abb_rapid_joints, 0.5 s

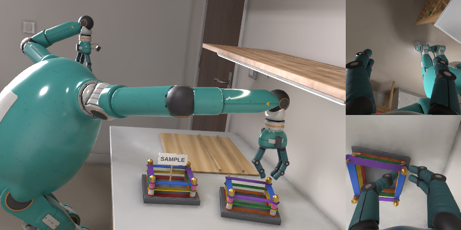R joints 83 105 -57 66 102 -88 10, 468 -654 97, 5 -5 -100, 91 -42 6, 22, tips 0 -20 146, 12 19 147, -12 19 146. L joints 138 128 -68 130 -52 115 -48, 264 390 236, 0 -1 -100, 0 -100 1, 126, tips 0 75 145, 12 -74 147, -12 -74 147. Torso joints 353. Base. Camera -450 -1351 537, 58 78 -25, 82 -57 11
T_ROB_R: MoveAbsJ [83.1,104.9,-57.0,65.5,102.4,-88.1,10.4], vmax, fine, tool0;
T_ROB_R: g_MoveTo 21.8;
T_ROB_R: Set_thumb [0.0,-20.0,145.7];
T_ROB_R: Set_index [11.5,19.1,146.8];
T_ROB_R: Set_middle [-11.5,18.6,146.4];
T_ROB_L: MoveAbsJ [138.0,127.6,-68.0,130.4,-51.9,115.2,-48.4], vmax, fine, tool0;
T_ROB_L: g_MoveTo 126.1;
T_ROB_L: Set_thumb [0.0,75.1,145.4];
T_ROB_L: Set_index [11.5,-74.0,146.6];
T_ROB_L: Set_middle [-11.5,-74.0,146.6];
Set_torso [353.1];
Set_base [0.0,0.0,0.0];

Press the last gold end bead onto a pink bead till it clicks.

T_ROB_R: MoveAbsJ [81.1,113.8,-55.7,88.2,106.7,-85.5,25.4], vmax, fine, tool0;
T_ROB_R: g_MoveTo 21.3;
T_ROB_R: Set_thumb [0.0,-20.0,145.2];
T_ROB_R: Set_index [11.5,19.0,146.9];
Set_base [0.1,0.2,0.0];
